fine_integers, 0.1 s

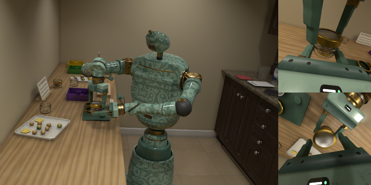R 542 -124 1043, -1 0 -100, 9 100 0, 88. L 544 -126 994, 61 -78 -12, -78 -62 1, 63. Base. Camera 1626 759 1596, -82 -47 -32, -52 85 10
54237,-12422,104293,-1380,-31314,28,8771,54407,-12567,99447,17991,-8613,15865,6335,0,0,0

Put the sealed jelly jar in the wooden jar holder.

54168,-12483,104232,-1383,-31390,70,4771,54395,-12553,99476,17971,-8604,15893,5335,5,-8,1
